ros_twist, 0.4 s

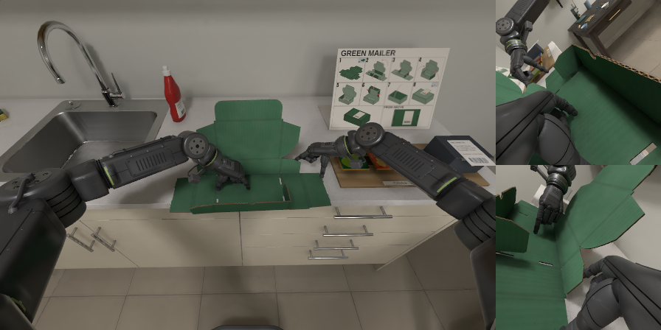R 577 -197 944, -5 25 -97, 50 85 20, 61, tips 13 -11 103, 13 89 104, 6 37 62, -9 34 55, -18 33 50. L 512 42 922, 1 -2 -100, -2 100 -2, 58, tips 14 10 103, 13 -84 105, 5 -37 62, -9 -33 55, -18 -32 51. Base. Head 0 48. Camera 129 0 1449, 67 0 -74, 0 -100 0

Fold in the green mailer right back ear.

right_twist: {linear: {x: -0.102, y: 0.089, z: -0.012}, angular: {x: -0.31, y: -0.31, z: 0.10}}
right_gripper: {position: 0.061}
right_thumb: {thumb_x: 0.000, thumb_y: 0.000, thumb_z: 0.000}
right_index: {index_x: 0.000, index_y: 0.000, index_z: 0.000}
right_middle: {middle_x: 0.000, middle_y: 0.000, middle_z: 0.000}
right_ring: {ring_x: 0.000, ring_y: 0.000, ring_z: 0.000}
right_little: {little_x: 0.000, little_y: 0.000, little_z: 0.000}
left_twist: {linear: {x: -0.001, y: -0.001, z: 0.000}, angular: {x: 0.00, y: 0.00, z: 0.00}}
left_gripper: {position: 0.043}
left_thumb: {thumb_x: 0.000, thumb_y: 0.000, thumb_z: 0.000}
left_index: {index_x: 0.000, index_y: 0.000, index_z: 0.000}
left_middle: {middle_x: 0.000, middle_y: 0.000, middle_z: 0.000}
left_ring: {ring_x: 0.000, ring_y: 0.000, ring_z: 0.000}
left_little: {little_x: 0.000, little_y: 0.000, little_z: 0.000}
cmd_vel: {linear: {x: 0.000, y: 0.000}, angular: {z: 0.000}}
head: {pan: 0.00, tilt: 0.00}
